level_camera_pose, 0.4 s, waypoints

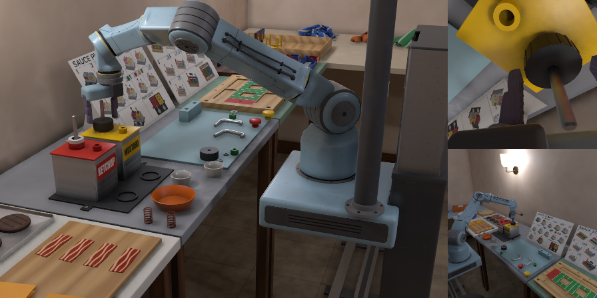R -307 529 1551, 0 100 -1, -79 -1 -61, 63. Base. Camera 688, 0 38 93, 100 1 0
R423632638500600499421499439063 B500500500

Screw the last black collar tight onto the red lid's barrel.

R431631634500600499436499423069
